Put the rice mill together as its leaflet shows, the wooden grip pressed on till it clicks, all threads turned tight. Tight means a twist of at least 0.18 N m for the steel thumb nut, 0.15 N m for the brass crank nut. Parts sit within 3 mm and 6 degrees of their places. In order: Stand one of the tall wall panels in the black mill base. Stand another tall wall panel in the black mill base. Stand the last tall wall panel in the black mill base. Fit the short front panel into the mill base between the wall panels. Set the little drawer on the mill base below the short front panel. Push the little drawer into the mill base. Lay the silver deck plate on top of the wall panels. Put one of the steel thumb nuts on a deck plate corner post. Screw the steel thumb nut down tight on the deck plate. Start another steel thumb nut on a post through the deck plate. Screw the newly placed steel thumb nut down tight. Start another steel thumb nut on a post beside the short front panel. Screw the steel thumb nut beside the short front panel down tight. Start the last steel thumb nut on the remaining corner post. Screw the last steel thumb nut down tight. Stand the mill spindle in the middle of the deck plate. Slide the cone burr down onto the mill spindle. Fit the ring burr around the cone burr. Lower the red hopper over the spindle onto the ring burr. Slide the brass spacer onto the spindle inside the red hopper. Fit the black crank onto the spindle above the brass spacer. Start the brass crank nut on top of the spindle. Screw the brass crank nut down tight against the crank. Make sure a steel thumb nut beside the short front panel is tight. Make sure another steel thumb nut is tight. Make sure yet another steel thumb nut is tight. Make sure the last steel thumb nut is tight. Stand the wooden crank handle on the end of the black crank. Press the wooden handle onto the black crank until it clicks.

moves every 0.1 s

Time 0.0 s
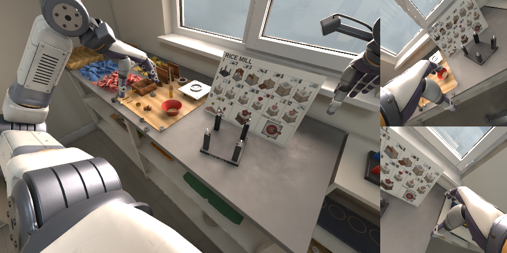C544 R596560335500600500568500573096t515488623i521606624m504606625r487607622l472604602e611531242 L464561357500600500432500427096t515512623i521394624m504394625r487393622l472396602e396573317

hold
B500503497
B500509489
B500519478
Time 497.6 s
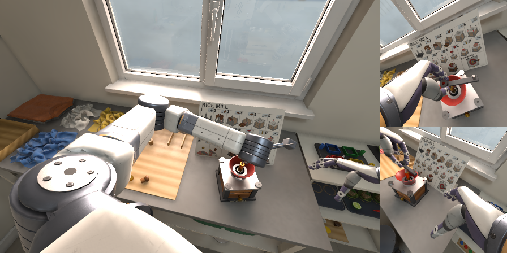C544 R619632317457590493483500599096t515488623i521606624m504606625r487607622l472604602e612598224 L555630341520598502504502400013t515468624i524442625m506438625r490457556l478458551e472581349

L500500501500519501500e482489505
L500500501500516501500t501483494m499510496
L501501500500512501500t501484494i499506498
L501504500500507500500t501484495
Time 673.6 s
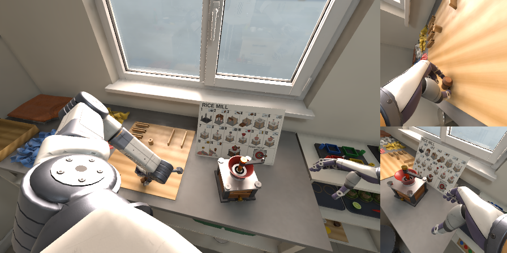C544 R618633317457590493484500599088t515496625i521598625m504598625r487599622l472599605e612598224 L446681346456588482539500408020t515478624i515428625m506456574r490460566l478461560e424575342

Lt500496500i500505500
Lt500496500i500505500
Lt500496500i500505500
Lt500496500i500506500
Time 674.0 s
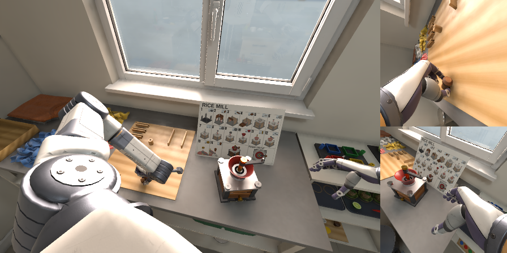C544 R618633317457590493484500599088t515496625i521598625m504598625r487599622l472599605e612598224 L446681346456588482539500408012t515473624i515434626m506456574r490460566l478461560e424575342

Lt500496500i500506500
Lt500496500i500506500
Lt500498500
Lt501494499i501507498m500500499l501500499
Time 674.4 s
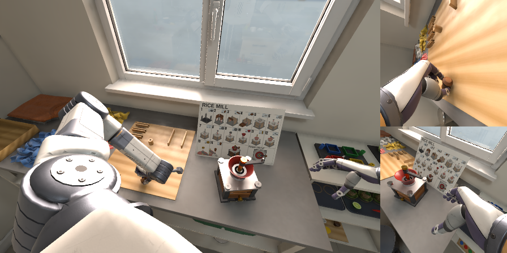C544 R618633317457590493484500599088t515496625i521598625m504598625r487599622l472599605e612598224 L446681346456588482539500408008t515471625i515438626m506456574r490460566l478461560e424575342

Lt501488496i502513495m500500497r500500497l501500497
Lt502482494i503517493
Lm500500497r500500497l501500497
Lt502482494i503516494m500500497r500500497l501500497
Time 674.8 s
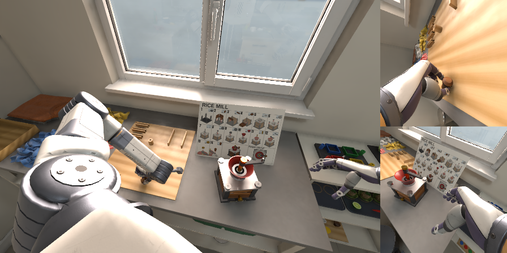C544 R618633317457590493484500599088t515496625i521598625m504598625r487599622l472599605e612598224 L446681346456588482539500408007t515470624i516440625m506456571r490460563l479461556e424575342

Lm500500497
Lm500500497r500500497l500500498
Lm500500497r500500497l500500498
hold
L500498500t502483495m500500497r500499498l500499498
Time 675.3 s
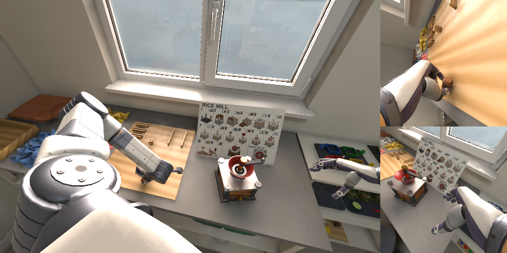C544 R618633317457590493484500599088t515496625i521598625m504598625r487599622l472599605e612598224 L446681346456588482539500408006t515469624i516440625m506456567r491460559l479461553e424575342

L501487500500500499500
L505474500500501498500m500500497r499499499e488483498
L520466500500503493500e486480497
L536465499500506488500m500499498r499499499l500499499e490482498
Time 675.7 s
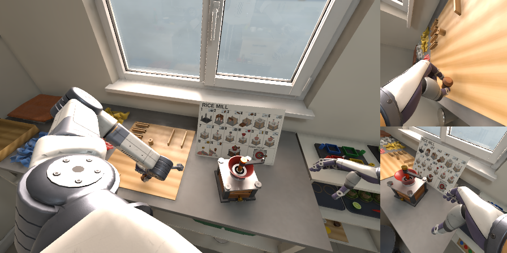C544 R618633317457590493484500599088t515496625i521598625m504598625r487599622l472599605e612598224 L449674346459590482538499407007t515470624i516440625m506456563r490459557l479460552e421571341

L548468499500507484500
L552471499500508483500
L554471499500508483500r500498499l500499500
L552472499500509483500
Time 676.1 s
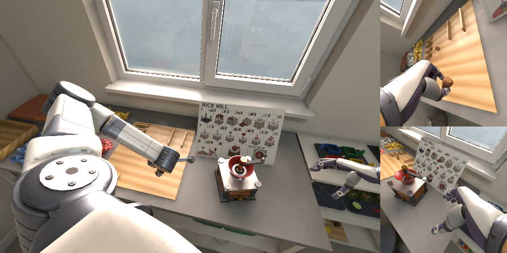C544 R618632317457590493484500599088t515496625i521598625m504598625r487599622l472599605e612598224 L469662346478596485527492404007t515470624i516440625m506455562r490458556l478459551e419566341

L553472499500509482500
L552472499500508482500
L552473499500508483500
L553473499500508483500
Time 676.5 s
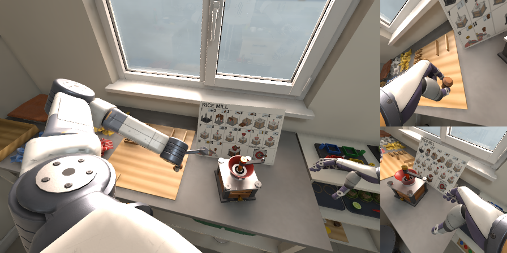C544 R618632317457590493484500599088t515496625i521598625m504598625r487599622l472599605e612598224 L490651346499599487514487402007t515470624i516440625m506455562r490457556l478458551e420565342

L552473500500509482500
L552473500499509482500e511494506
L552472500499508482500
L553473499500508482500
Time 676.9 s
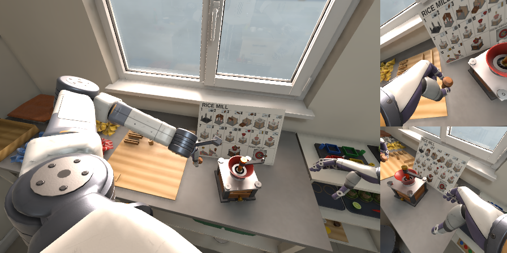C544 R618632317457590493484500599088t515496625i521598625m504598625r487599622l472599605e612598224 L511641345520597485499485401007t515470624i516440625m506455562r490457556l478458551e424563344

L553473500500508482500
L552474500500509483500
L552473500500508483500
L553473500500508482500t503482494
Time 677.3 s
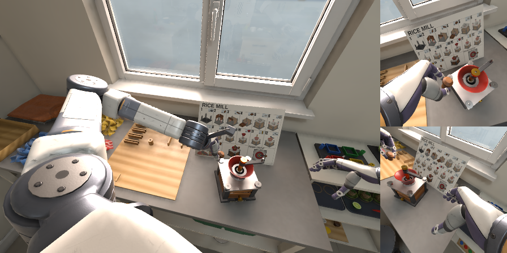C544 R618633317457590493484500599088t515496625i521598625m504598625r487599622l472599605e612598224 L532630345539590482485487402007t515470624i516440625m506455562r490457556l478458551e430564347

L553473500500508482500
L552474500500508482500e521500508
L552474500500509482500e523502507
L553475500500509482500e524504507
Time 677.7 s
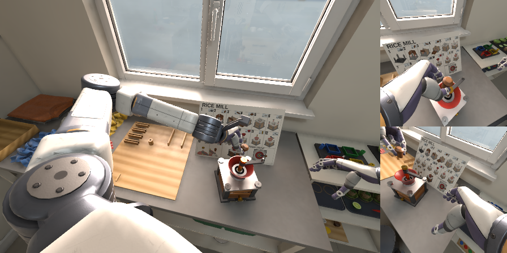C544 R618633317457590493484500599088t515496625i521598625m504598625r487599622l472599605e612598224 L553620345557579476471492405007t516469624i516440625m506455562r490457556l478458551e439564350

L553481500500508482500
L551491500500508483500
L538516500500506487500
L521539501500503493500
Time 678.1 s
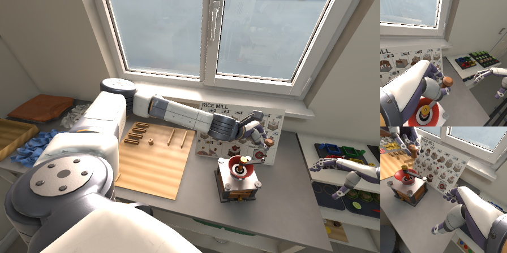C544 R618632317457590493484500599088t515496625i521598625m504598625r487599622l472599605e612598224 L572615344569565469460499408007t516469624i516440625m506455562r490457556l478458551e449570352

L506546500e508529494
L500536500
L499520500
hold
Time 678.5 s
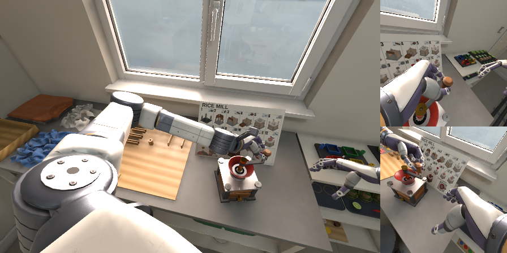C544 R618633317457590493484500599088t515496625i521598625m504598625r487599622l472599605e612598223 L574629344570564469459500409007t516469624i516440625m506455562r490457556l478458551e451579350

hold
hold
hold
L500502502497500499500
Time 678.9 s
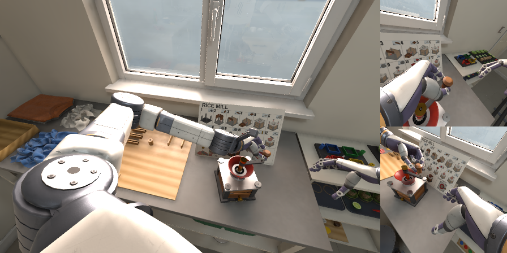C544 R618633317457590493484500599088t515496625i521598625m504598625r487599622l472599605e612598224 L574630344570564469460500408007t516469624i516440625m506455562r490457556l478458551e451580350

L500505503495500498500
L500507503
L500508501
L500508500
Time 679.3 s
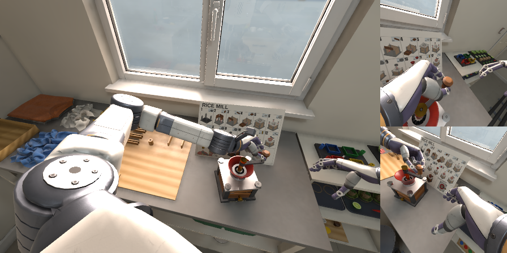C544 R618633317457590493484500599088t515496625i521598625m504598625r487599622l472599605e612598224 L574632345572561466460497409007t516469624i516440625m506455562r490457556l478458551e451581349

L500508499
hold
L500502500
hold
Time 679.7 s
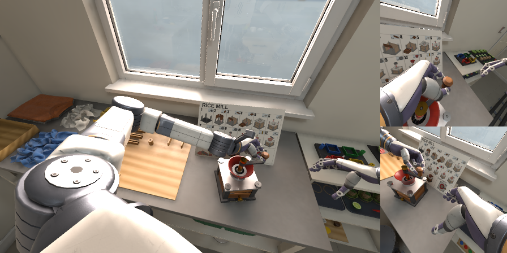C544 R618633317457590493484500599088t515496625i521598625m504598625r487599622l472599605e612598224 L574634345572561466460497409007t516469624i516440625m506455562r490457556l478458551e451582349

hold
hold
L500502500
L500505500
L500507500
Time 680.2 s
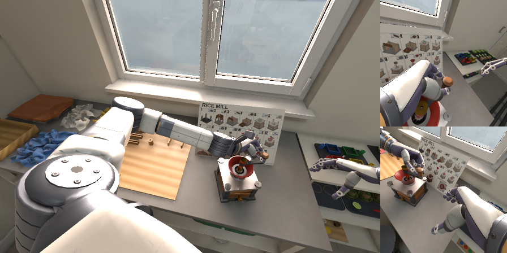C544 R618633317457590493484500599088t515496625i521598625m504598625r487599622l472599605e612598224 L574636345572561466460497409007t516469624i516440625m506455562r490457556l478458551e451583348

L500507500
L500504500
hold
hold
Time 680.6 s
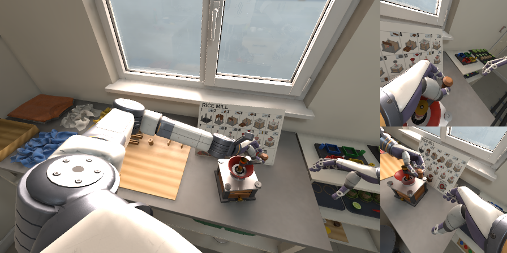C544 R618633317457590493484500599088t515496625i521598625m504598625r487599622l472599605e612598224 L574637345572561466460497409007t516469624i516440625m506455562r490457556l478458551e451584348

Lt502487496i501512496
Lt500496499i500504499
Lt500501500i500499500
L500499500t500503500i501497500
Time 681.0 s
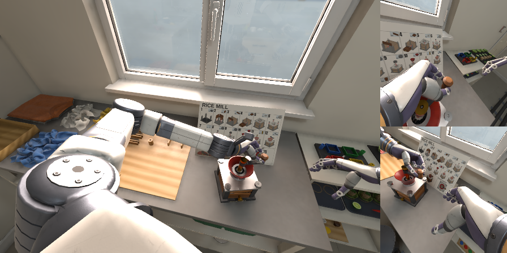C544 R618633317457590493484500599088t515496625i521598625m504598625r487599622l472599605e612598224 L574637345572561466460497409009t516470624i516438626m506455562r490457556l478458551e451584348

L500490500t500505500i500495500
L500480500t500513500i500486500m500501505r500502503l501502502e499484506
L500474500t500510500i499488500m500502507r500501503l500501503e499482506
L500476500t499506500i499493500m500501508r500502507l501502505e499483505
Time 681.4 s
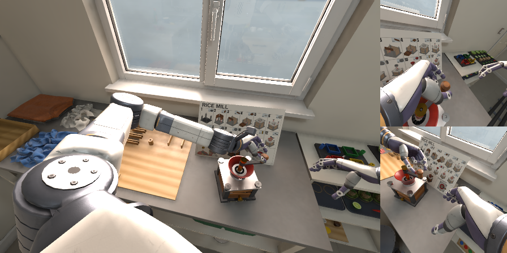C544 R618632317457590493484500599088t515496625i521598625m504598625r487599622l472599605e612598224 L574630345572561466460497409026t515482624i516425625m506457568r490458559l478459553e451580349

L500485500m500500506r500500504e499490503
Lm500500505r500500502l500500502e500494502
L500499500r500500502l500500502
hold
